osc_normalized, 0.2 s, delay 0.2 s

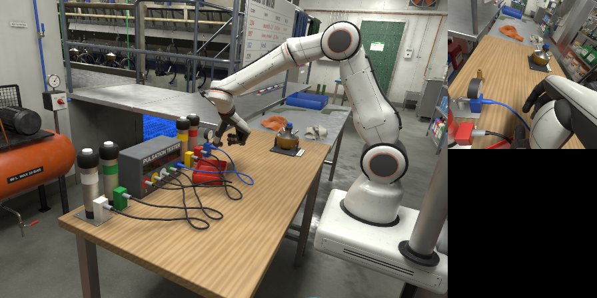R 639 -141 99, 26 -4 -96, -37 -93 -7, 17, tips 24 40 154, 24 94 157, 9 62 105, -14 57 94, -30 55 85. Base. Camera 132 934 531, 40 -85 -35, -89 -45 8

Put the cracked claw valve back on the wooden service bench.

[0.182, -0.317, -0.016, -0.036, -0.018, 0.186, 0.75, 0.000, 0.000, 0.000, 0.000, 0.000, 0.000, 0.000, 0.000, 0.000, 0.000, 0.000, 0.000, 0.000, 0.000, 0.000, 0.000, 0.000, 0.000]
